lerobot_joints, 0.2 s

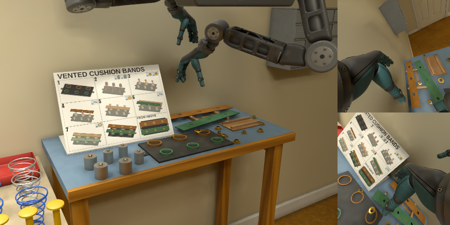R joints -24 12 -46 131 -19 -70 14, 261 12 220, 1 -1 -100, 86 50 1, 93, tips 15 -12 123, 19 106 124, 4 87 124, -13 94 123. L joints 65 33 -81 118 54 -61 26, 417 -41 355, -1 0 -100, -50 87 0, 96, tips 15 12 123, 21 -106 124, 4 -106 125, -13 -107 122. Torso joints 636. Base. Camera -888 511 500, 89 -32 -31, -34 -94 0
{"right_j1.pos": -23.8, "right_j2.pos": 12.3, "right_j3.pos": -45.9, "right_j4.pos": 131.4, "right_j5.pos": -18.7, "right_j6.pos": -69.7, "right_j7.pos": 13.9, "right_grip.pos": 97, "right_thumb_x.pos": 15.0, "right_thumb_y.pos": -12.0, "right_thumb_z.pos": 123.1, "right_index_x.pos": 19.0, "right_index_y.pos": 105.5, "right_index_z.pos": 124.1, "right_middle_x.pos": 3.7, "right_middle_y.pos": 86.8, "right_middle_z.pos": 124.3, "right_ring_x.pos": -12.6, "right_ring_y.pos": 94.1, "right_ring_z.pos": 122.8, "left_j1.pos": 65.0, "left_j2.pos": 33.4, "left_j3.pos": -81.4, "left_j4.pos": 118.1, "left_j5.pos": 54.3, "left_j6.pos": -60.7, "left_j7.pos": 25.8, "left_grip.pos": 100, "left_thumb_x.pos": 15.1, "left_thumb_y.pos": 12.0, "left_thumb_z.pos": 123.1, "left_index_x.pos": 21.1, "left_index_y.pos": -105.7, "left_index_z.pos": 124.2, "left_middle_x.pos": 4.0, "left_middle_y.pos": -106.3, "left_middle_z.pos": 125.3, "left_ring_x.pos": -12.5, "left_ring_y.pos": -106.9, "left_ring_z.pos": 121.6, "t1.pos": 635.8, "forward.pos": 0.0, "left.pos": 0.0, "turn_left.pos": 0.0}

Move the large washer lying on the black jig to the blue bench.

{"right_j1.pos": -23.8, "right_j2.pos": 12.3, "right_j3.pos": -45.9, "right_j4.pos": 131.4, "right_j5.pos": -18.7, "right_j6.pos": -69.7, "right_j7.pos": 13.9, "right_grip.pos": 74, "right_thumb_x.pos": 14.9, "right_thumb_y.pos": -12.0, "right_thumb_z.pos": 123.1, "right_index_x.pos": 15.6, "right_index_y.pos": 105.7, "right_index_z.pos": 124.2, "right_middle_x.pos": 5.8, "right_middle_y.pos": 44.8, "right_middle_z.pos": 79.3, "right_ring_x.pos": -10.6, "right_ring_y.pos": 40.1, "right_ring_z.pos": 75.8, "left_j1.pos": 65.0, "left_j2.pos": 33.4, "left_j3.pos": -81.4, "left_j4.pos": 118.1, "left_j5.pos": 54.3, "left_j6.pos": -60.7, "left_j7.pos": 25.8, "left_grip.pos": 100, "left_thumb_x.pos": 15.1, "left_thumb_y.pos": 12.0, "left_thumb_z.pos": 123.1, "left_index_x.pos": 21.1, "left_index_y.pos": -105.7, "left_index_z.pos": 124.2, "left_middle_x.pos": 4.0, "left_middle_y.pos": -106.3, "left_middle_z.pos": 125.3, "left_ring_x.pos": -12.5, "left_ring_y.pos": -106.9, "left_ring_z.pos": 121.6, "t1.pos": 635.8, "forward.pos": 0.0, "left.pos": 0.1, "turn_left.pos": 0.0}
